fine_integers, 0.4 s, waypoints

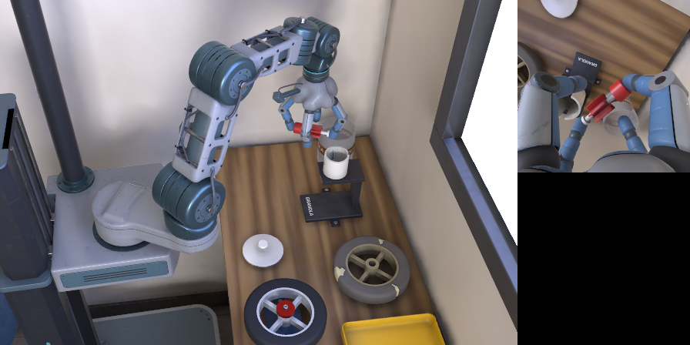R 517 154 1029, 1 1 -100, 44 90 1, 74, tips 0 -46 157, 50 0 158, 0 46 158, -50 0 158. Base. Camera 190 -999 2074, 12 70 -71, 99 -17 0
51750,15405,102863,7074,30552,108,7372,0,-4645,15747,5007,0,15799,0,4627,15753,-5013,0,15796,0,0,0

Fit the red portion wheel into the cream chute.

55824,9705,103200,962,31380,-5,7391,0,-4624,15758,3161,0,15394,0,4648,15787,-3051,0,15340,7,0,1
